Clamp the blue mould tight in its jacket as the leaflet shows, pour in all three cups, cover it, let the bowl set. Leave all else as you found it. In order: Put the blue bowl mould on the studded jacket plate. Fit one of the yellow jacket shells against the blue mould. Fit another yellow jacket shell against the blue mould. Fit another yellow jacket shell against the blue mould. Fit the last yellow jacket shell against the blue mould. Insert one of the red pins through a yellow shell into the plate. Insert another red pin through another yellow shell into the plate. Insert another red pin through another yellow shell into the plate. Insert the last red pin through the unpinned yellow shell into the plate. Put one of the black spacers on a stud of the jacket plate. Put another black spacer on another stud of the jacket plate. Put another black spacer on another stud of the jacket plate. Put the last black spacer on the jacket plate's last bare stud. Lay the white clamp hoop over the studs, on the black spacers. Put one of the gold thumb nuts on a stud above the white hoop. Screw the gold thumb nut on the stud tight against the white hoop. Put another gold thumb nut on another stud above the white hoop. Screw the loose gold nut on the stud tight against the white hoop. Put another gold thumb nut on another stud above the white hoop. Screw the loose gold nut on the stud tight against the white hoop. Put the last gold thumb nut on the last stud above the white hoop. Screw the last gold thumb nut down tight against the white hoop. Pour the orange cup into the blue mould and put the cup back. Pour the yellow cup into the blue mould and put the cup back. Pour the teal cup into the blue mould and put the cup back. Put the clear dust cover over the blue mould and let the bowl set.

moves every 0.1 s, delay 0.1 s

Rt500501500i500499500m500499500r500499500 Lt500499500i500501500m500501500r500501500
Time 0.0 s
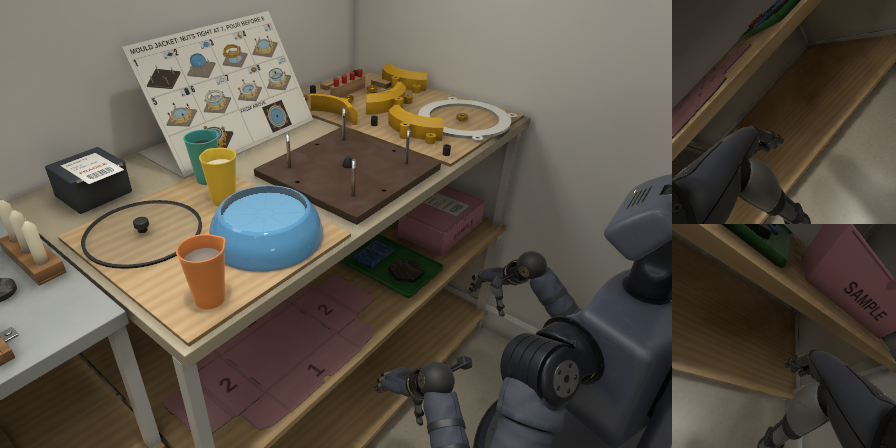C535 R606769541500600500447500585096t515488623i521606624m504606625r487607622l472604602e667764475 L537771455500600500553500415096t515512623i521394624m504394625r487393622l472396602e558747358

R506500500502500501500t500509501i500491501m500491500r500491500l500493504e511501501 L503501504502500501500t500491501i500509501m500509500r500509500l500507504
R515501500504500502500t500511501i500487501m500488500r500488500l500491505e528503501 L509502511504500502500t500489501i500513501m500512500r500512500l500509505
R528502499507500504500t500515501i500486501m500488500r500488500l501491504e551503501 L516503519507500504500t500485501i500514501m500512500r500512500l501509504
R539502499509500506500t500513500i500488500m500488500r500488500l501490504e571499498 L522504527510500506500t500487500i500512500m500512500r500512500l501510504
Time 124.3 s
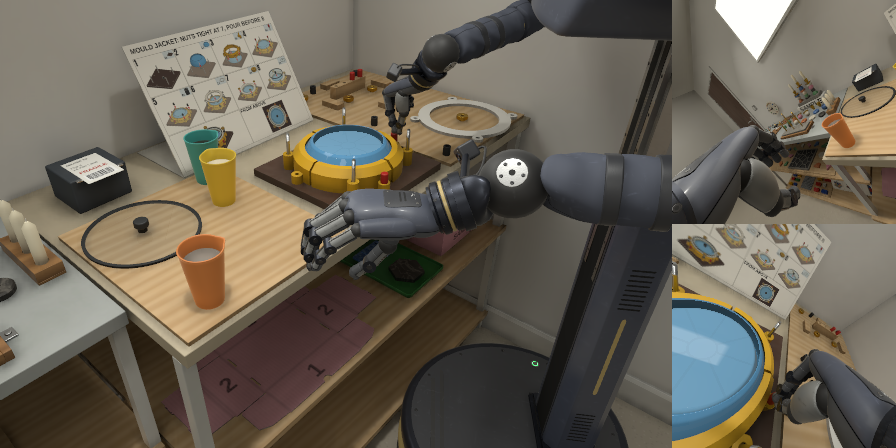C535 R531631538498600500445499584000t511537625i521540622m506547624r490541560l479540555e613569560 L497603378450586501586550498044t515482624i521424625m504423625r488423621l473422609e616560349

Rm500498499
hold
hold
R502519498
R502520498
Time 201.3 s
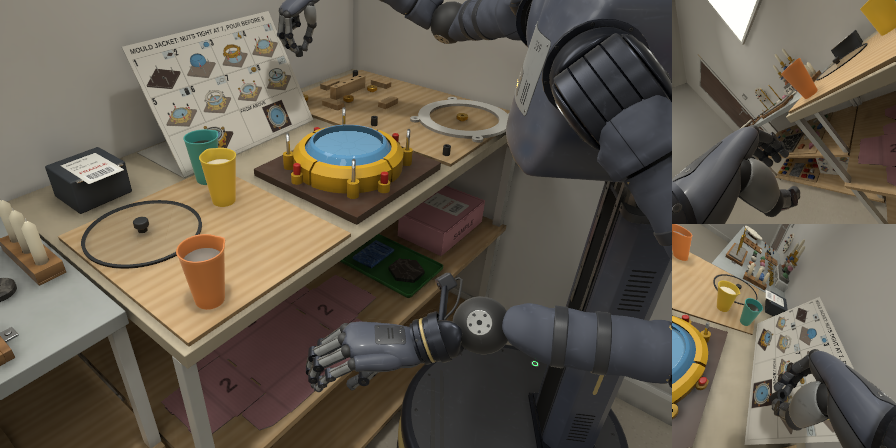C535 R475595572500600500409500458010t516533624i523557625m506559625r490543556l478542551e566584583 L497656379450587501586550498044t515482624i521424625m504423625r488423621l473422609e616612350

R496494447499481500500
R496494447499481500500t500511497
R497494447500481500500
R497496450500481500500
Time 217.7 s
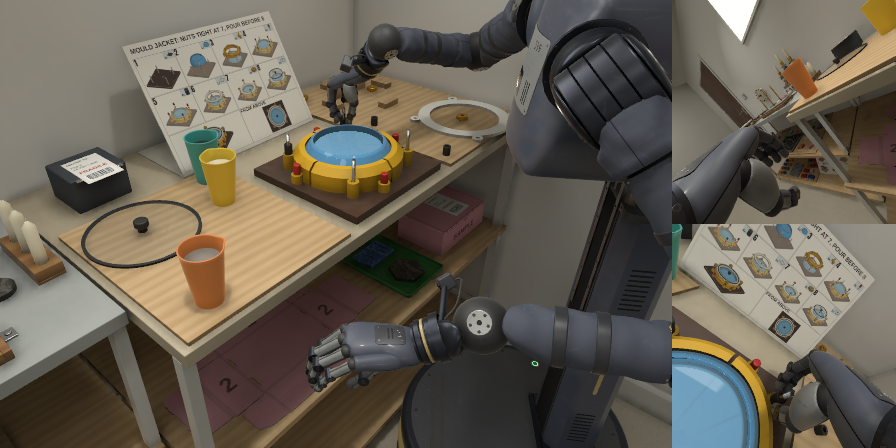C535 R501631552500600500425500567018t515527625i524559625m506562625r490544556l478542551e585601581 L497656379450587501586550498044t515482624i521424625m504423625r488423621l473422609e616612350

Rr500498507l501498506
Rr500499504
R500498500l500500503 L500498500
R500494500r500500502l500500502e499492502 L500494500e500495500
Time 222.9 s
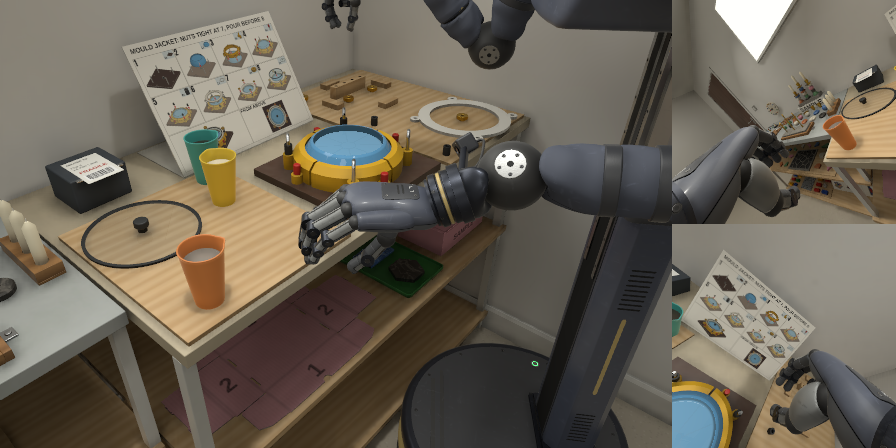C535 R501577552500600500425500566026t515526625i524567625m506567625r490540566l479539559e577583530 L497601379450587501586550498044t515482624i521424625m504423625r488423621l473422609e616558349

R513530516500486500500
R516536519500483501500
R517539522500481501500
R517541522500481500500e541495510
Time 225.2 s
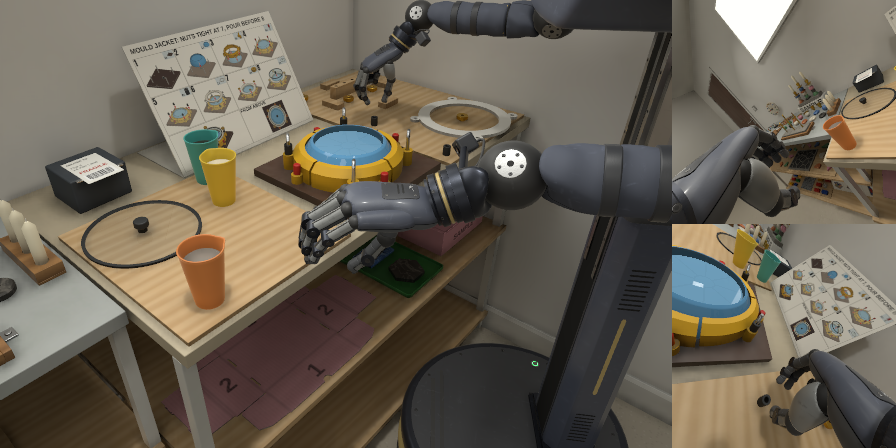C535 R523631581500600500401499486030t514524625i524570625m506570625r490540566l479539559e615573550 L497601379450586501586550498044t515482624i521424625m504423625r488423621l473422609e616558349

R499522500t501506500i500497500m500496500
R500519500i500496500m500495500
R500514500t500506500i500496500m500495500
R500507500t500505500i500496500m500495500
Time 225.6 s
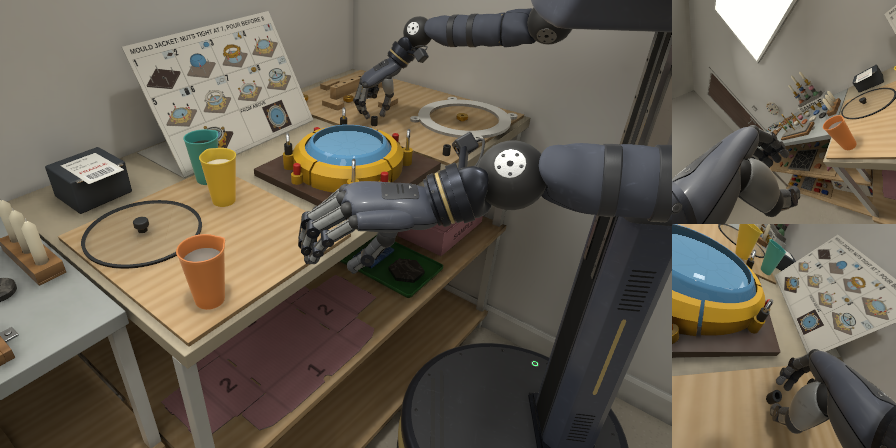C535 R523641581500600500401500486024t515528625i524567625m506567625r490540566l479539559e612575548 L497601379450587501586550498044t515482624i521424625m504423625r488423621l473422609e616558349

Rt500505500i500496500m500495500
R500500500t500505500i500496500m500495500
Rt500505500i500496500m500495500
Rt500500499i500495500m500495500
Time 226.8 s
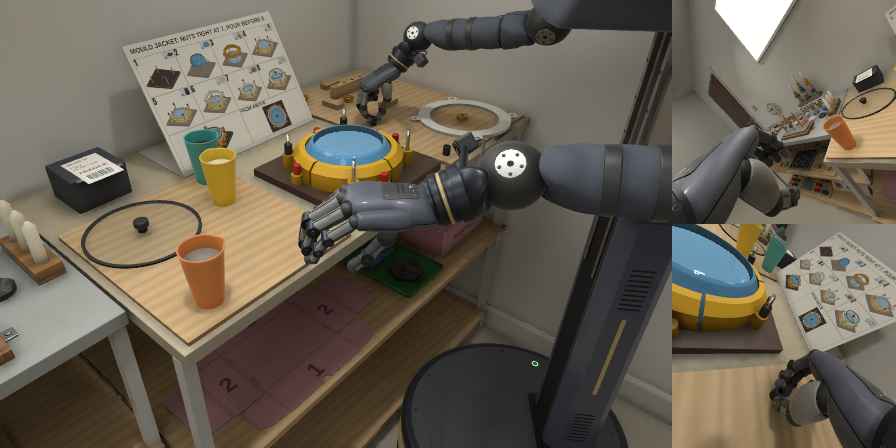C535 R523642581500600500401500486008t515537624i524563626m506558624r490540562l479540556e612576548 L497601379450587501586550498044t515482624i521424625m504423625r488423621l473422609e616558349

R505477482500496500500t501511496m500497499r500500497l500500498
R509478467500493500500
R511480458500491500500l500500498
R511481455500491500500i499491497r499501498l500501498
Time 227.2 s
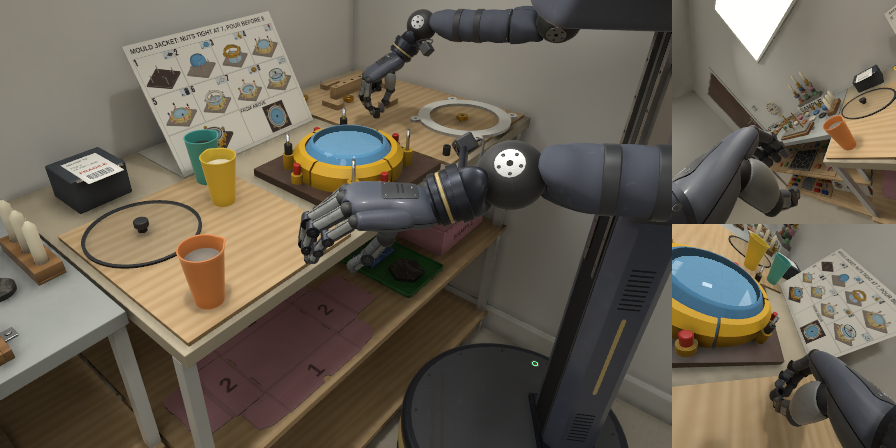C535 R525634573500600500402500480008t515537624i524563626m506557625r491540559l479540553e618574547 L497601379450587501586550498044t515482624i521424625m504423625r488423621l473422609e616558349

R511482455500491499500e518499488
R510483456499490500500
R511483456499490500500r500502499l500501499
R511483455500490500500
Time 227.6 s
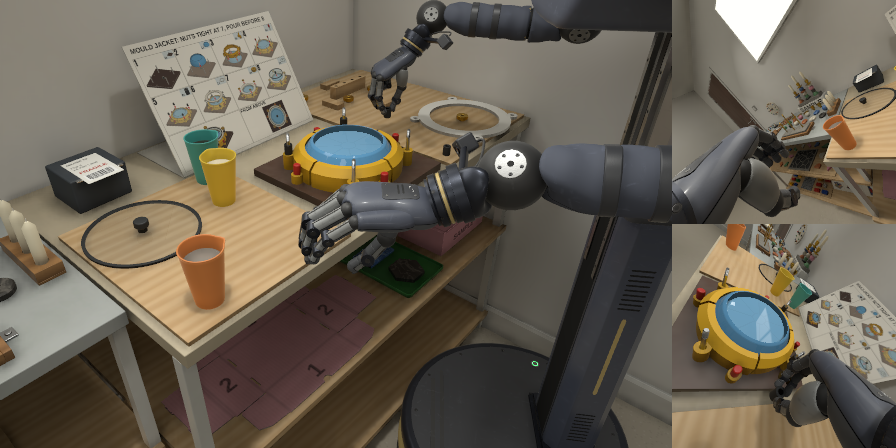C535 R529625554499600500406500466008t515537624i524562626m506558625r490541557l478541551e627573542 L497601379450587501586550498044t515482624i521424625m504423625r488423621l473422609e616558349

R511483455500491500500
R511482456499491499500e509499491
R510483457499491499500e507500491
R509487461499491500500e506500492
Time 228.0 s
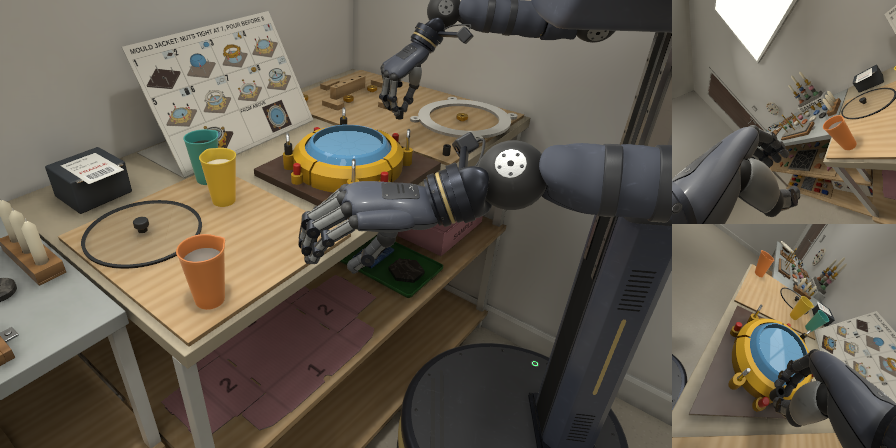C535 R534618534500600500412500453008t515537624i524562625m506558625r490542556l478542551e632572539 L497601379450586501586550498044t515482624i521424625m504423625r488423621l473422609e616558349

R507499473500494500500 L500500500
R504509486500497500500
R501508495
R500503499
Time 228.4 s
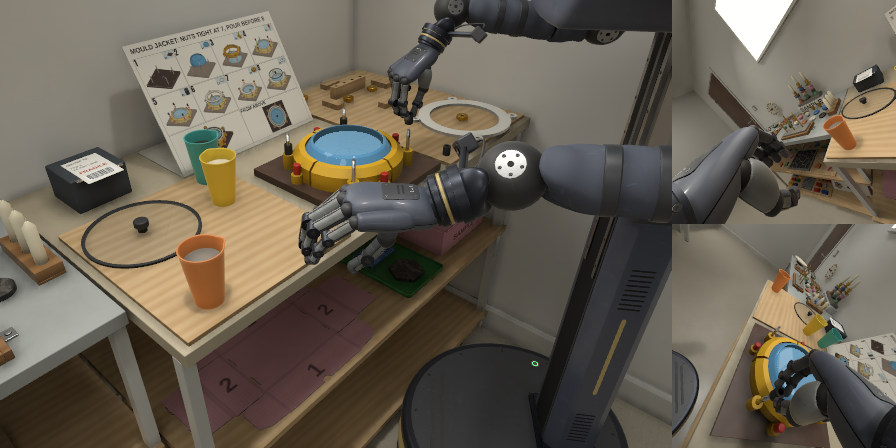C535 R537616522500600500416500445008t515537624i524562625m506558625r490542556l478542551e634572535 L497601379450587501586550498044t515482624i521424625m504423625r488423621l473422609e616558349

hold
hold
hold
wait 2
R500504502
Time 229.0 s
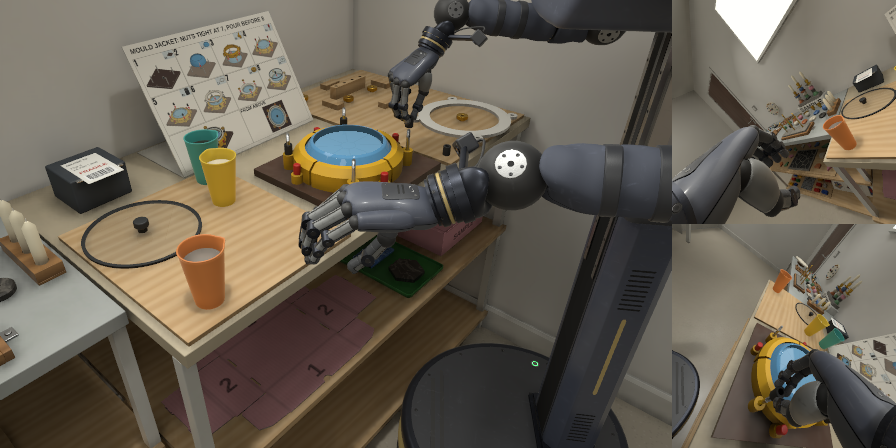C535 R537617521500600500416500445008t515537624i524562625m506558625r490542556l478542551e634572535 L497601379450587501586550498044t515482624i521424625m504423625r488423621l473422609e616558349

R500507504
R500508503
R500508501
hold
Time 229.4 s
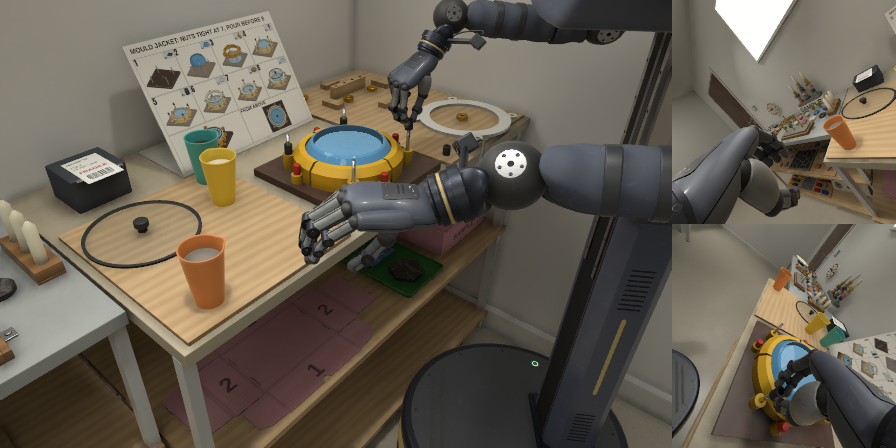C535 R537619522500600500416500445008t515537624i524562625m506558625r490542556l478542551e634572535 L497601379450587501586550498044t515482624i521424625m504423625r488423621l473422609e616558349

hold
hold
R500506500t503510497i498490497r500501500
R500513500
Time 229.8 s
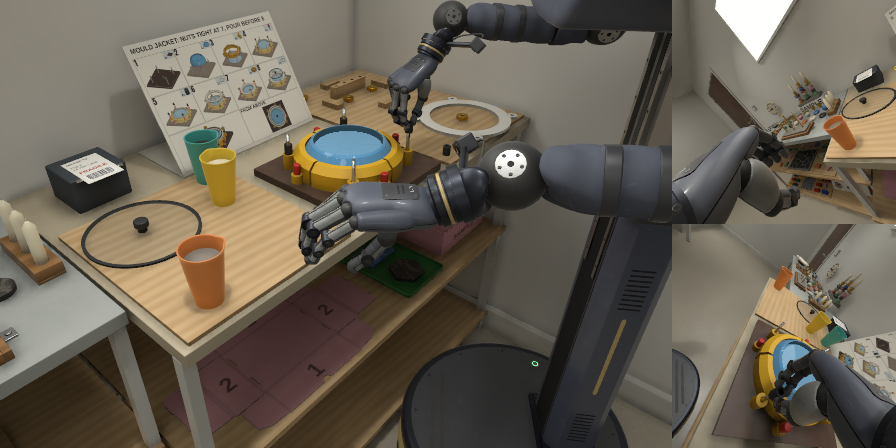C535 R537621522500600500416500445008t515537624i524562625m506558625r490542556l478542551e634572535 L497601379450587501586550498044t515482624i521424625m504423625r488423621l473422609e616558349

R500515501
R500515501t501508497i498493497m500498499
R500515500t500503499i499498499m500499500
R500513500t500499500i500501500m500501500
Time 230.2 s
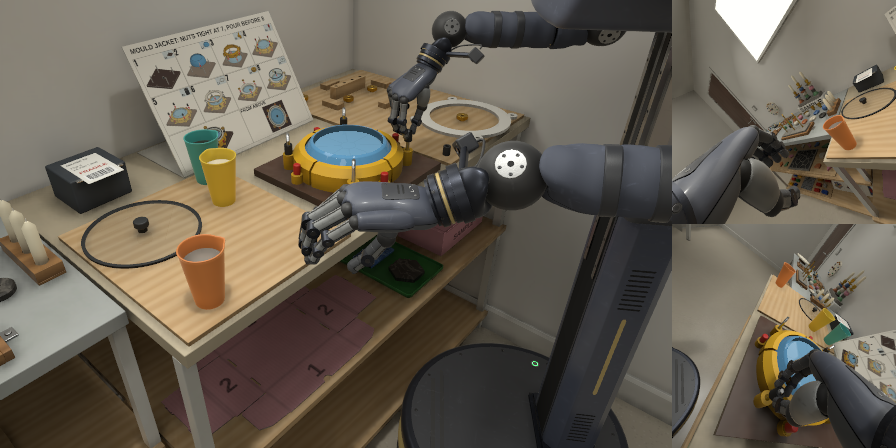C535 R537627522500600500416500445008t515537624i524562625m506557625r490543556l478542551e634572534 L497601379450587501586550498044t515482624i521424625m504423625r488423621l473422609e616558349

R500508501t500498500i500502500m500503500
Rt500497500i500503500m500504500
R500500500t500496500i500504500m500505500
Rt500493500i500505500m500506500r500498503l500498504
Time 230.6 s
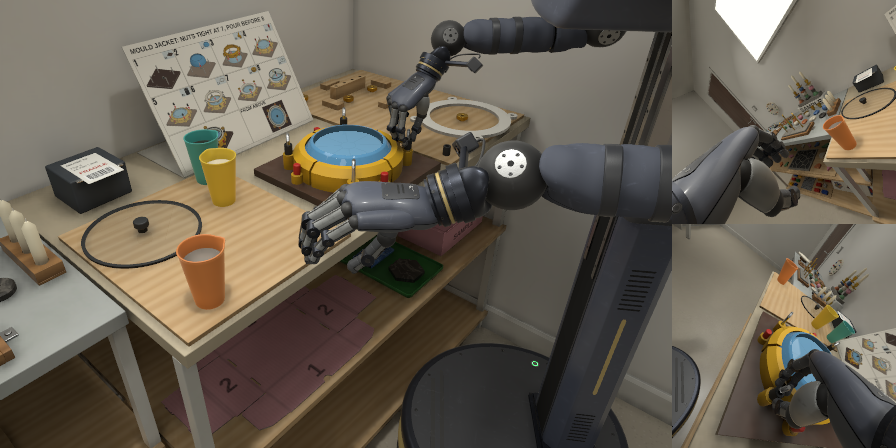C535 R537630522500600500416500445012t515535624i524564625m506559625r490543556l478542551e634573534 L497601379450587501586550498044t515482624i521424625m504423625r488423621l473422609e616558349

Ri500502500m500505500r500499503l500499503
Ri500499500r500498506l501498506
R500492500t500498500l500499503
R500481500l500500503e502499500
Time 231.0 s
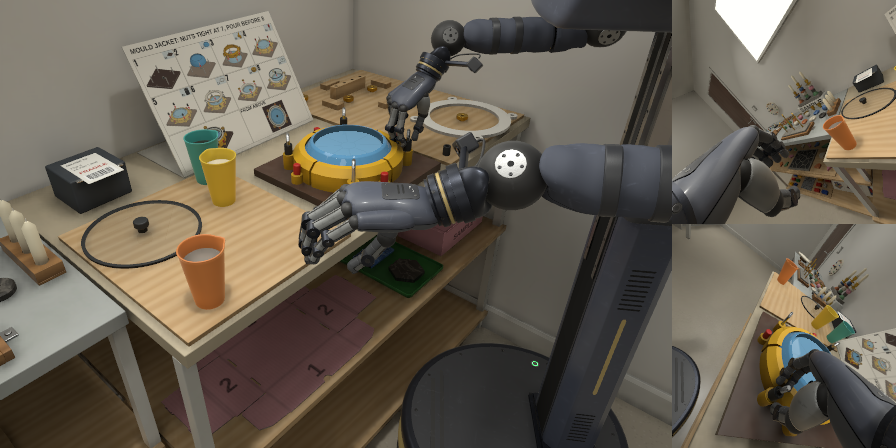C535 R537630522500600500416500445024t515528624i524568625m506566625r490542559l478541554e634573534 L497601379450587501586550498044t515482624i521424625m504423625r488423621l473422609e616558349

R502470501r500500502l500500502e504497502
R504464502t500498500i500502500m500502500r500500502e506495506
R509472505500505500500t500497500i500503500m500503500r500500502
R514488508500512500500r500500502l500500501
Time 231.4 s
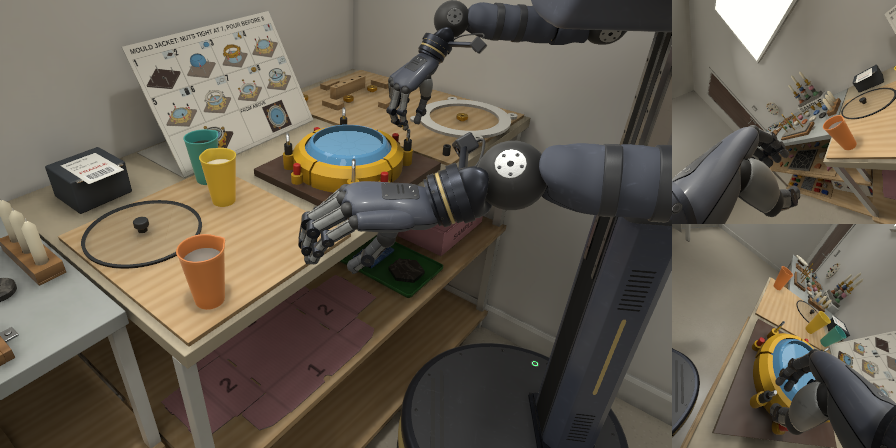C535 R538619523499600500416500445025t515527624i524567625m506567625r490541564l478540558e635571535 L497601379450587501586550498044t515482624i521424625m504423625r488423621l473422609e616558349

R518501511500517500500
R521508513500518500500
R523511513500518500500r500500501
R524513513500518500500l501499501e524483480
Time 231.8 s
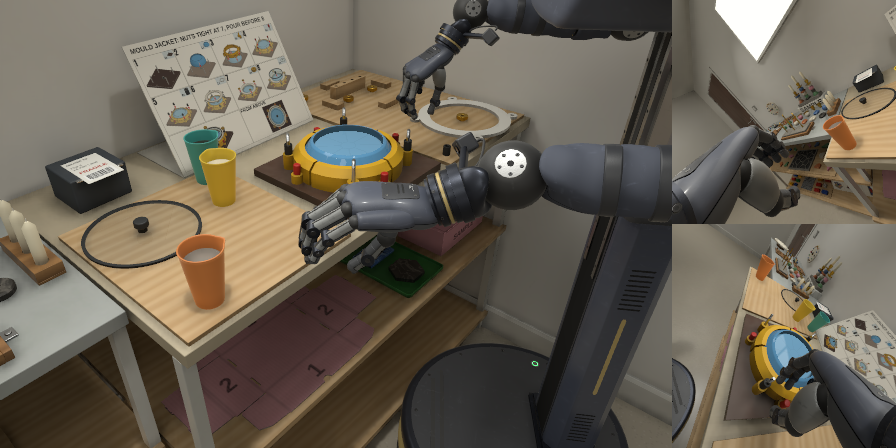C535 R545617527499600500406499465030t515524624i524570625m506569625r490541565l478540559e645567526 L497601379450587501586550498044t515482624i521424625m504423625r488423621l473422609e616558349

R524513514500518499500e524479491
R523513515500518499500e521479495
R522513514500518500500e518482491
R521513512500517500500e514486486
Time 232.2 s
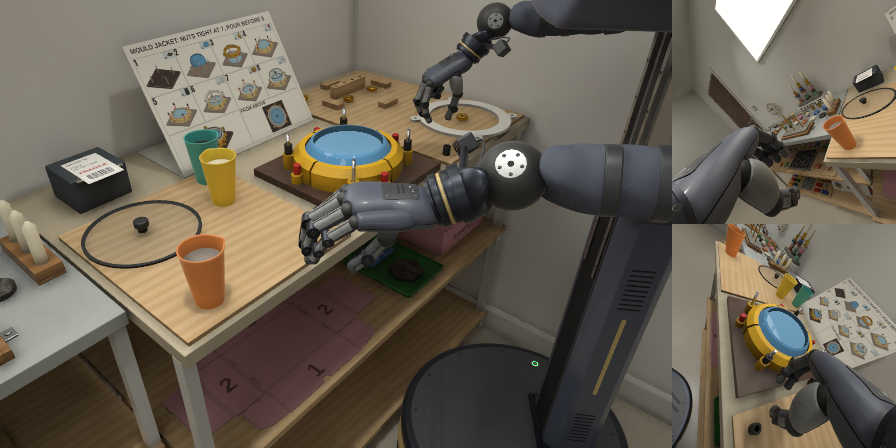C535 R556622533500600500400500492030t515524624i524570625m506569625r490540566l479539560e655559521 L497601379450587501586550498044t515482624i521424625m504423625r488423621l473422609e616557349

R516514509501513500500e509490492
R510516505501507500500e504494503
R504512503e501498506
hold
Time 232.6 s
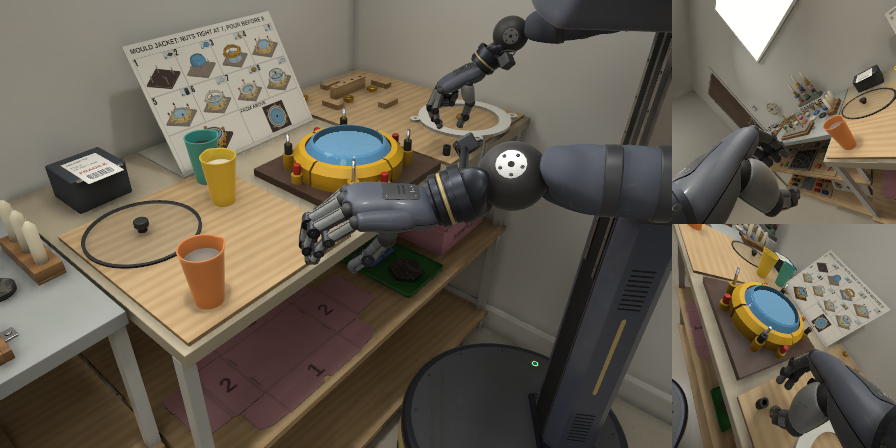C535 R563629537500600500401500511030t515524624i524570625m506569625r490540566l479539560e660554518 L497601379450586501586550498044t515482624i521424625m504423625r488423621l473422609e616558349

R500501500500500500500
R500500499
hold
hold
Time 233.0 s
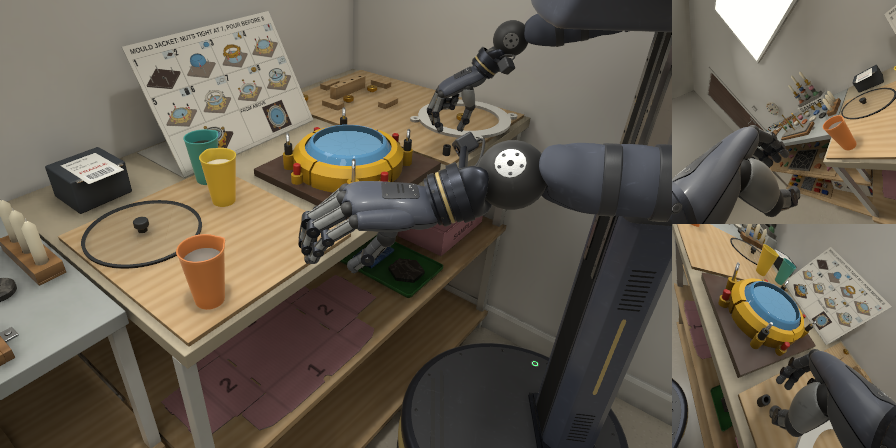C535 R563630538500600500401500512030t515524624i524570625m506569625r490540566l479539560e660554519 L497601379450587501586550498044t515482624i521424625m504423625r488423621l473422609e616558349

hold
R499508501
R499516500
R500521499
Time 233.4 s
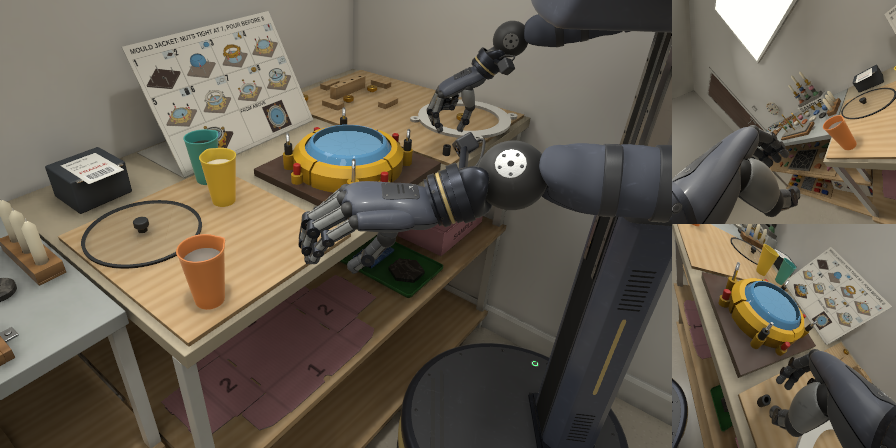C535 R563631538500600500401500512030t515524624i524570625m506569625r490540566l479539560e659555519 L497601379450587501586550498044t515482624i521424625m504423625r488423621l473422609e616558349

R500523499t500503500i500496500m500497500
R500520500t500504500i500495500m500496500
R500514500t500504500i500495500
R500507500t500504500i500495500m500496500
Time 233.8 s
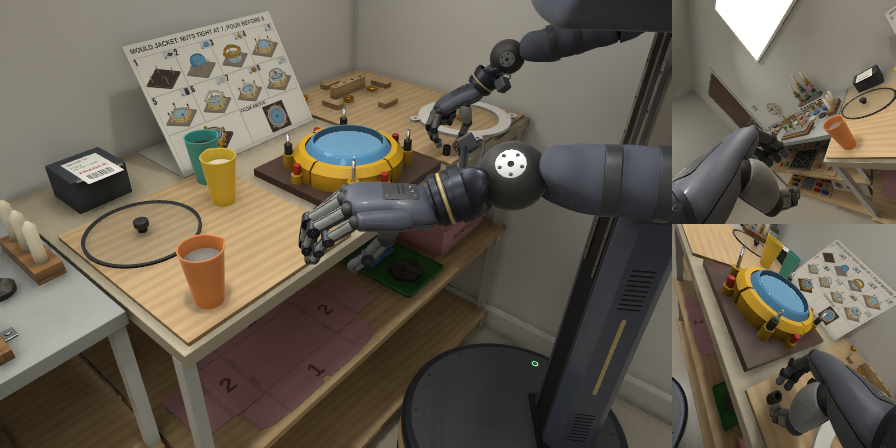C535 R563641537500600500401500512026t515526624i524567625m506567625r490540566l479539560e656558519 L497601379450587501586550498044t515482624i521424625m504423625r488423621l473422609e616558349

R500502500t500503500i500495500m500496500
R500500500t500503500i500495500m500496500
Rt500503500i500494500m500496500
Rt500504500i500494500m500496500
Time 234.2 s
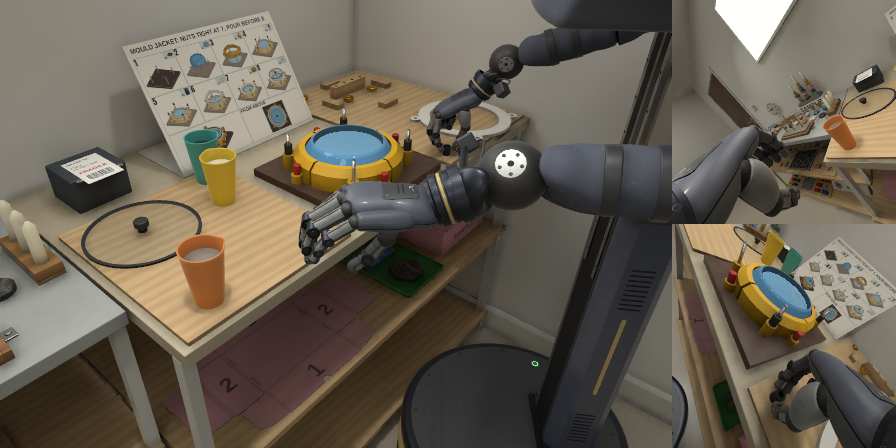C535 R563643537500600500401500512016t515530624i524561626m506562625r490540566l479539560e656559519 L497601379450587501586550498044t515482624i521424625m504423625r488423621l473422609e616558349

Rt500499500i499499499m500496500
Ri499500499m500496500
Rm500496500
Rt500503500i500499500m501500500
